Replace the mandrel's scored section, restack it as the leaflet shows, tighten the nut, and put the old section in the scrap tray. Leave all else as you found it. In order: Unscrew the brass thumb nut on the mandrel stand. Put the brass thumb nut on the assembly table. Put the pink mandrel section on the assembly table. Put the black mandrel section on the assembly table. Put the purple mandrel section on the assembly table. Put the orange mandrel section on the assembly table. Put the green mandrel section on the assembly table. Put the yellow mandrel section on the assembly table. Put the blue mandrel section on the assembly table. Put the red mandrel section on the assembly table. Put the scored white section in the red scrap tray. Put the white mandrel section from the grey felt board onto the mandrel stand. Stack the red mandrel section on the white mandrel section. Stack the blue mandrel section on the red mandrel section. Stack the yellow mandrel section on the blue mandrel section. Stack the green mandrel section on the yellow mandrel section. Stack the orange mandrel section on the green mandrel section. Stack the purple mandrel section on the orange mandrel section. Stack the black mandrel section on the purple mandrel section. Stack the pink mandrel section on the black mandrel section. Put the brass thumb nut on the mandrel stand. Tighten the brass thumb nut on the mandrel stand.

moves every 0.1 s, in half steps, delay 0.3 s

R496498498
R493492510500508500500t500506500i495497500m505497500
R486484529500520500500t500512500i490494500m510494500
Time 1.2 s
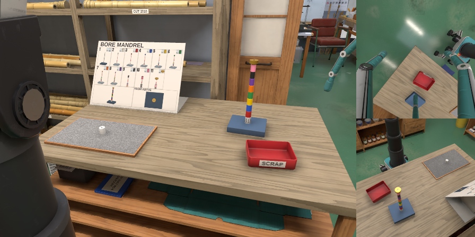C526 R598557376500600500401500512175t500404700i583548700m417548700e590431300

R475470561500540500500t500512500i490494500m510494500
R465458592500560500500t500511500i491495500m509495500
R457450617500578500500t500511500i490495500m510495500
R452444632500590500500t500511500i491495500m509495500
R451446638501598498500t500511500i491495500m509495500
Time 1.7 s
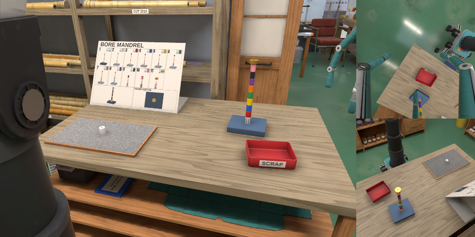C526 R595554382500600500403500525153t500417700i572541700m428541700e591434301

R449450638501606498500t500511500i491494500m509494500
R451460634501610498500t500511500i491494500m509494500e466664630
R452470626500614500500t500511500i490494500m510494500
R454478618498614499500t500511500i490495500m510495500
R455484612498614499500t500511500i490495500m510495500e451560625
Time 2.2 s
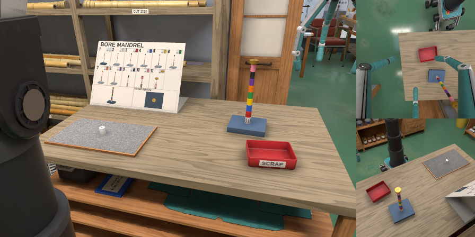C526 R586544409500600500440499580117t500436700i557533700m443532700e592467314

R456488610499612497500t500512500i490494500m510494500e451532619
R458488609501612498500t500512500i490494500m510494500e458506611
R461488608502614496500t500512500i490494500m510494500e452502608
R459488607501614498500t500505500i490494500m510494500e449492604
R461490603501610498500t500505500i495497500m505497500e445490600
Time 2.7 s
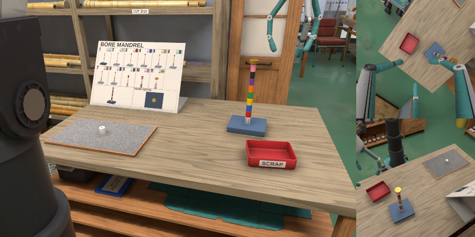C526 R577540434499600499517501599079t500456700i541523700m459523700e582487342

R462490597503602499500m502499499e443490595
R470490581504586497500t500510498i491495498m509495498e446494579
R475492561503568499500t500501500i498499500m501499500
R484492539501544498500t500498500
R489496517501524498500
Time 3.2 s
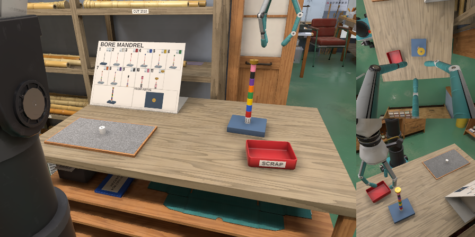C526 R570539456499600499582501558056t500467700i530517700m470517699e571485364

Rm499501500
R498496499
hold
hold
R492502498500526500500
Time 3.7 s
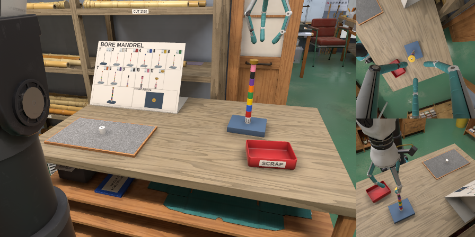C526 R567538463500600500594500535053t500467699i528516700m471517699e565485373

R487508498500558500500
R481516498500594500500
R476522499500620500500
R473524500501634498500e475536506
R473524500501638498500e474534507
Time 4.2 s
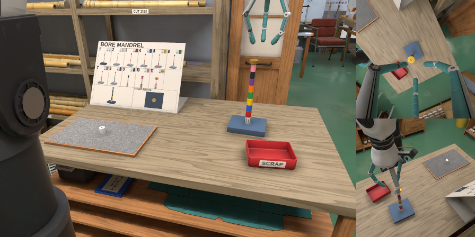C526 R567539463500600500599500517053t500467699i528516700m471517699e564486373

R478522500501624498500
R483516498500604500500
R487510498500566500500
R492504498500534500500
R495500497
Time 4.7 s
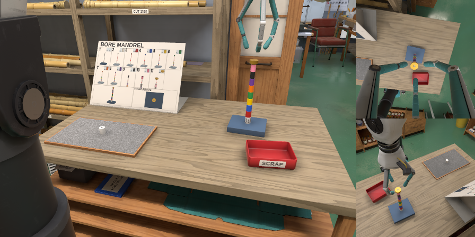C526 R562544464500600500574500433053t500467699i528516700m471517699e559493374

hold
hold
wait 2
R497494496
R495494496
hold
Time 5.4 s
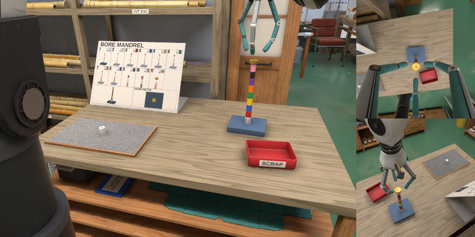C526 R561546464500600500558500418053t500467699i528516700m471517699e557496374

R495496496
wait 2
R498514495t500504500i496497500m504498500
R501532494t500510500i491495500m509495500
R501548494t500512500i489494500m510494500
R500548496t500511500i491495500m510494500
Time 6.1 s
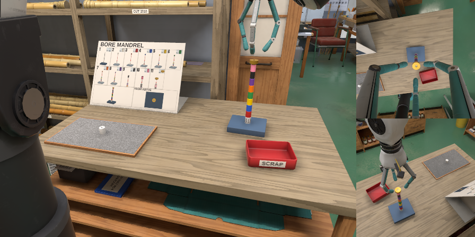C526 R561545464500600500558500418053t500467699i528516700m471517699e557496374

R497534496t500506498i491495497m508495497
Rt500501500i498499500m501499500
Rt500504499i494496498m505497498
Rt500507499i491494498m508495498
Rt500508498i489493497m510494498
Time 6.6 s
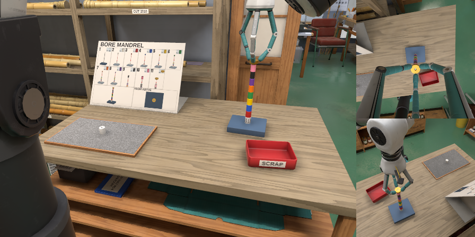C526 R561553463500600500558500418025t500482699i516510699m484509699e556499373

Rt500509498i488493496m511494497
R497504496500490500500t500510497i486493495m512493496
R497504496500480500500t500511497i485492495m513492496
R497504496500466500500t500511497i484491495m515491495
R497504496500454500500t500512496i483490494m517490494
R495504496498436499500t500514496i482489493m519490493
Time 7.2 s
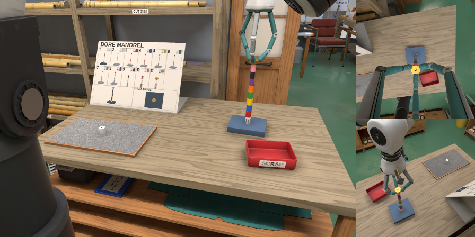C526 R561553463500600500558500419024t500482699i516509699m484509699e556499373

R495504496498418499500e517480497
R495506496498392499500
R497506496500370500500t500507499i490493497m511495497
R497506496500354500500t500504499i493494498m509496498
R498506495499348502500
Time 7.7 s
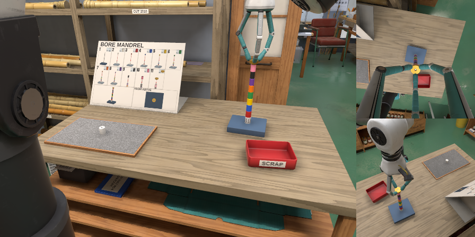C526 R561553463500600500583500444022t500483698i515509699m484509699e558497372

R498504495498346499500e520472496
R497504496498344499500t500508498i490493497m511495497
R497504496500344500500t500509498i488493496m513494496
R497504496499344502500t500510497i487492495m514493495
R500504496499346502500t500511497i485491495m515492495
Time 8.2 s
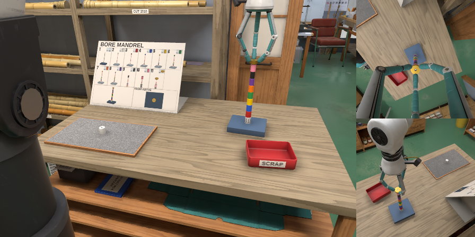C526 R561553463500600500596500528024t500482699i516509699m484509699e562492371

R499504497498346499500t500512496i484490494m517491494
R499504497498346499500e511476501
R499504497500344500500t500513496i482490493m518491493
R499506497500344500500t500508498i488493496m513494496
R499506497500344500500t500505499i492495498m508497498
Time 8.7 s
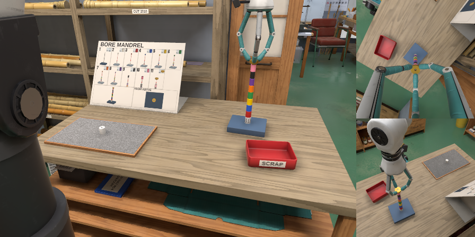C526 R561553463500600500508500600023t500482698i515509699m484509699e565487371

R499506497500344500500
R498504499498344499500
R498504499500346500500t500507498i490494496m510495497e506482501
R498504499500346500500t500508498i488493496m511494497
R498504499500346500500t500509498i487493495m512493496
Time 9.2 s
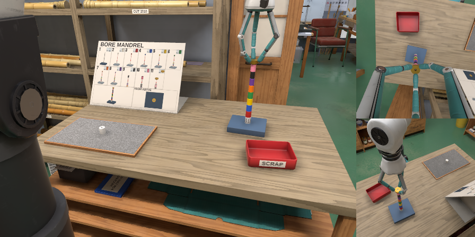C526 R561553463500600500415500552024t500482698i516509699m484509699e568483371

R496504498500344500500t500510497i485492495m514492495
R496504498500344500500t500511497i484491494m515491495
R496504498500348500500
R496504498500364500500t500507498i488493496m512494496e504486502
R495506497500388500500t500504500i492495498m509496498
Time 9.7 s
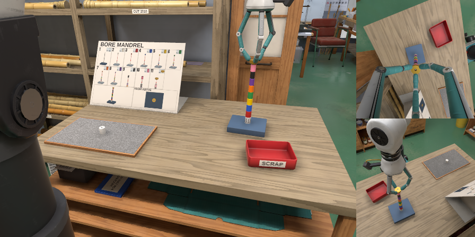C526 R561553463500600500415500448023t500483698i515509699m484509699e569480371

R495506497500426500500
hold
Rt500507498i490494497m510495497
Rt500508497i489493496m512494496
Rt500509497i487493496m513493496
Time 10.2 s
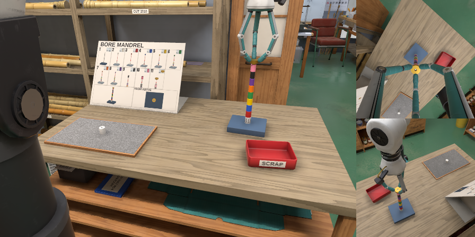C526 R561553463500600500488500401024t500482699i516509699m484509699e570477371

Rt500509497i486492495m514492495
R495504496498502499500t500504499i493496498m507496498
R495504496498506499500t500499500i500500501m500500501
R495504496498510499500t500499500i501501500m499501500
R497504496500510500500t500499500i501501500m499501500
R497502496500534500500t500498500i501501499m498501499
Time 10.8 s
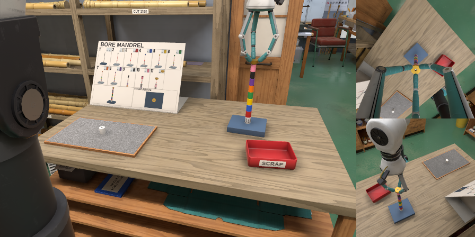C526 R561553463500600501493501400023t500483698i516509699m484509699e570477371

R497498496500578500500t500498500i502502500m498501500
R495496497500618500500t500493500i506504500m494503500
R496496498500642500500t500494501
R496496498501648498500t500495501e495510502
R497498496500652500500
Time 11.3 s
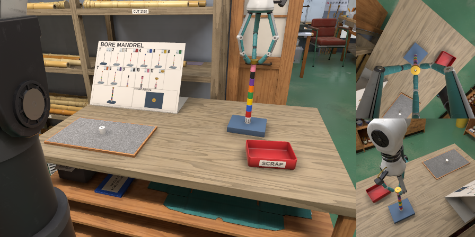C526 R561554463500600500474500403030t500479699i518511699m481511699e570478371

R496496498501652498500m499500501
R496496498500652500500
R496498498500652500500
R497498496500652500500
R497496496500652500500e492514503
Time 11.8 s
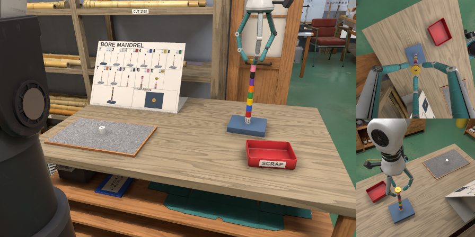C526 R561554463500600500404500474043t500472700i524514699m476514699e569480370

R497498496500652500500
R496496498500652500500
R496498498500652500500
R497498496500650500500
R499496497500650500500e489516504
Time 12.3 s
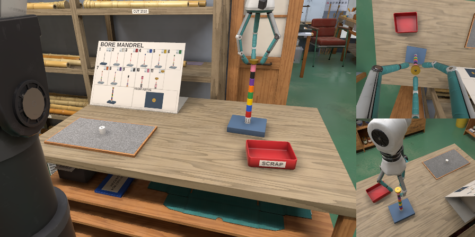C526 R561554463500600500432500573043t500472700i524514699m475514700e567484370

R497496496500652500500
R496496498500652500500
R496498498500652500500
R496498498501652498500
R497498496501652498500e485522504
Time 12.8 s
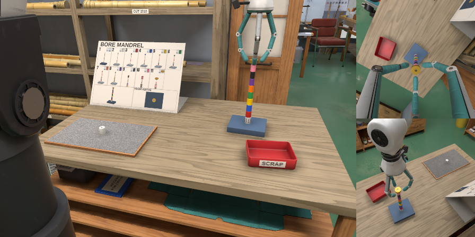C526 R561554463500600500522500597043t500472700i524514699m475514700e565488371

R496496498501652498500
R497496496500652500500
R496496498500652500500
R497498496500640500500
R496498498500622500500e480518508
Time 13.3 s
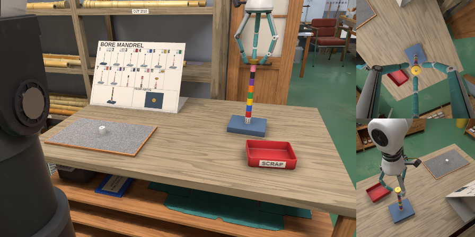C526 R561554463500600500599500515043t500472700i524514699m475514700e562493371

R497498496500590500500
R497496496501552498500
R499496497
hold
hold
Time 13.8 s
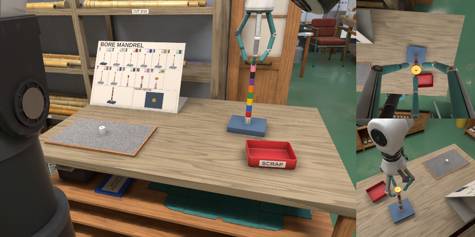C526 R561554463499600500574500432043t500472700i524514699m475514700e558498372

hold
R496498498500494500500t500506500i495497500m506497500
R496496498500490500500t500511500i491494500m510495500
R496496498500490500500t500507498i492495498m509495497
R497496496500492500500t500501500i499500500m501499500
Rt500503499i496498499m503498499
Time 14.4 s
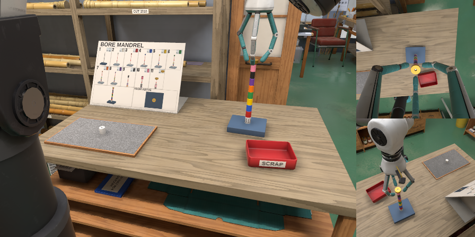C526 R561554463500600500563500422040t500474700i523513699m477513700e558499372

R497496496500490500500t500514496i483490494m516491495
R496496498500470500500t500521493i474485490m525486490
R496496498500440500500
R497496496500406500500t500521493i472484488m527485488
R497496496500380500500t500518494i476486490m524486490
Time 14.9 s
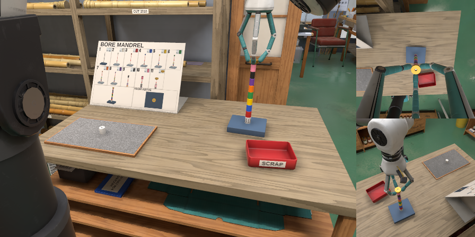C526 R561554463500600500567500426025t500481699i518510699m485509699e558498372

R497496496500364500500e523470498
R497496496500358500500
R497494496500356500500t500519494i475485489m526485489
R497496496500354500500t500522492i471483487m529484487
R496496498500354500500t500524491i468481485m532482485
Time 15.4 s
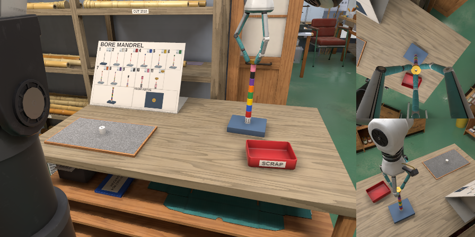C526 R561554463500600500598500482023t500483698i516510699m485509699e561495371

R496496498500354500500t500517494i476486490m524486490
R496494498500356500500t500520493i473484488m528484488e513472502
R496494498499356502500t500517494i477486490m525487489
R496496498499356502500
R496496498500354500500
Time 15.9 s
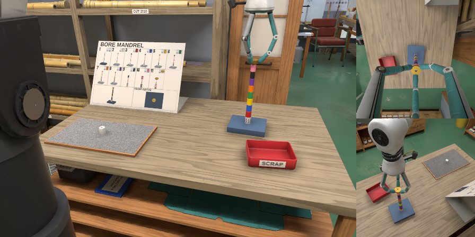C526 R561554463500600500573500568023t500483698i516510699m485509699e564490371

R496496498500354500500t500518494i476485490m528486489
R496494498500354500500t500521492i473483487m531484486
R496494498500356500500t500524491i470481485m534483484
R495494497500356500500t500525491i468481485m535482483e507478503
R495494497500356500500t500522492i472483487m531484486
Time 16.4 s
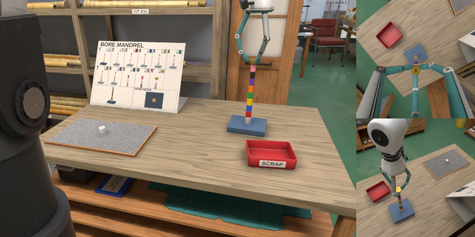C526 R561554463500600500469500595023t500483698i515510699m484508699e567486370

R495494497500354500500t500524491i470482486m534483484
R495494497500354500500t500525491i468482485m535482483
R495494497500354500500
R495494497500356500500
R495494497500356500500
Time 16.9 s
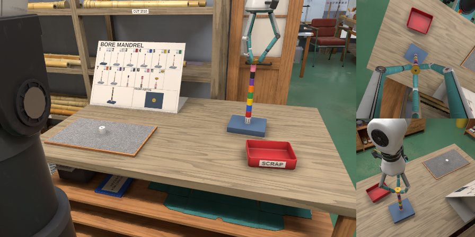C526 R561554463500600500402500521023t500483698i515509699m484508699e568482370

R495494497500356500500e503484504
R495494496501358498500
R495494496501372498500
R495494496500394500500
R495494496500432500500
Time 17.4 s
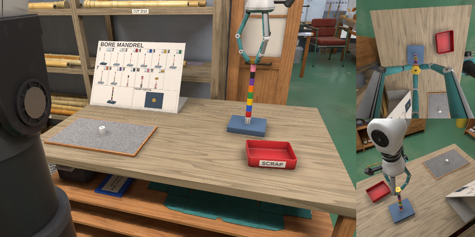C526 R561554463500600500432500427022t500483698i515509699m485508699e569479371

hold
hold
hold
hold
R495496496500506500500t500519493i475487489m527486488
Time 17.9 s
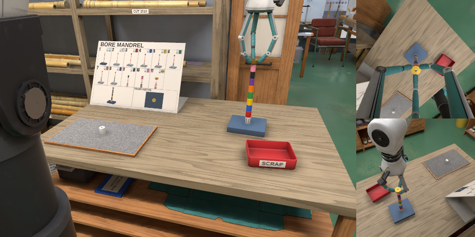C526 R561554463500600500493500400022t500483698i516509699m485508699e570477370

R495496496500510500500t500507498i491495497m509495497
R495494496500512500500t500499500i501500500m499500500
R497496496500520500500t500499500i500501500m499500500
R497496496500556500500t500499500i500501500m498501500
R497496496500600500500t500499500i500501500m498501500e496506503
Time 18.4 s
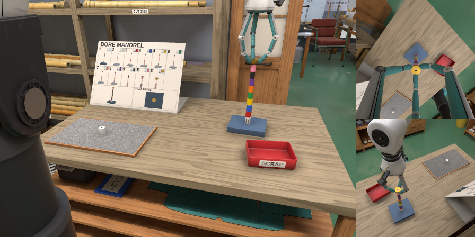C526 R561554463500600500492500400024t500482699i517509699m485509699e570477370

R497496496498634499500t500495500i504503500m494503500
R499498497498648499500t500492500i505504500m494504500
R498498499500650500500i504503500m495503500
R498500499500650500500t500498500
R498496499501652498500i501500500e494510504
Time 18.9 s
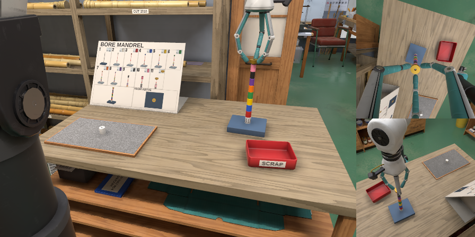C526 R561554463500600500439500420035t500476699i521512699m479512699e570478370

R497498496500652500500
R497496496500652500500t500500501
R497498496500652500500
R498496499500652500500
R499498497500652500500
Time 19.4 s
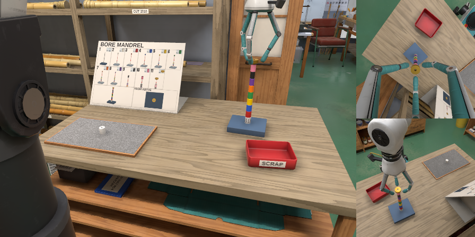C526 R561554463500600500401500516043t500472699i524514699m476514699e569481370

R498498499500652500500e489516504
R496496498500650500500
R496498498500650500500
R496496498500652500500
R497498496500652500500
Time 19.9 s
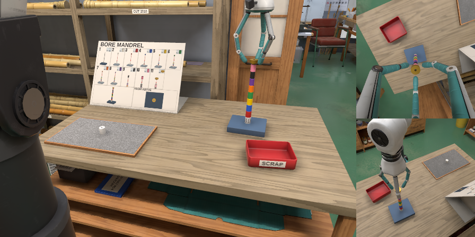C526 R561554463500600500469500595043t500472700i524514699m476514699e567485370

R497498496500652500500e487520505
R496498498500652500500
R499498497501652498500
R499496497500652500500
R498496499500652500500e481522507
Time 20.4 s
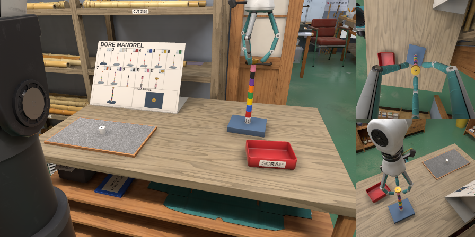C526 R561554463500600500569500572043t500472700i524514699m476514699e564489371

R496496498500652500500
R496498498500648500500
R496498498499632497500
R499498497499608497500
R496498498501570498500
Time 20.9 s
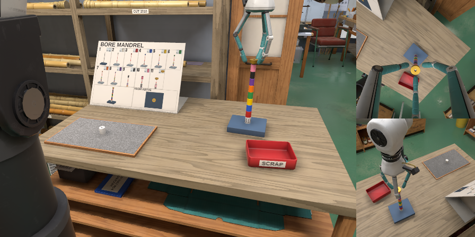C526 R561554463500600500596501472043t500472700i524514699m476514699e561494371

R497498496500536500500
hold
hold
hold
R496496498500494500500t500503500i498499500m502499500
